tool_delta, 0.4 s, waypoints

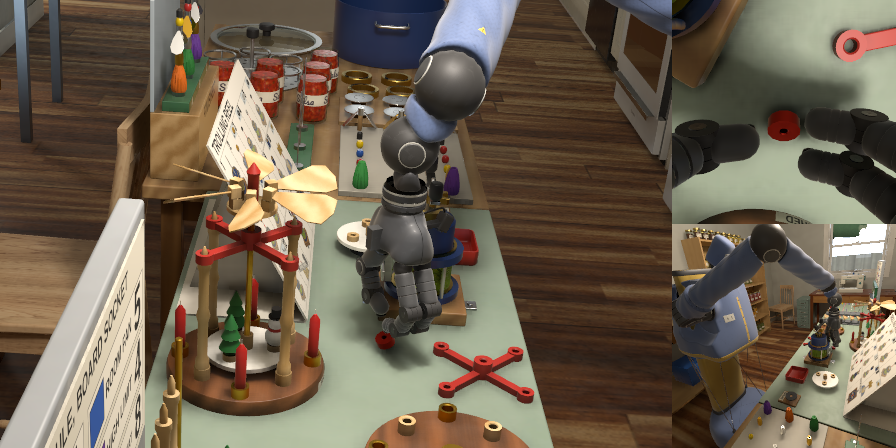R 128 766 1369, -1 100 0, 49 1 -87, 26, tips 0 -27 158, 15 22 160, -15 21 160. Base. Camera 807, 3 41 91, 100 -7 0

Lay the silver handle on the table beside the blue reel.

R520481359500500465510t500496500i500507500m500508500
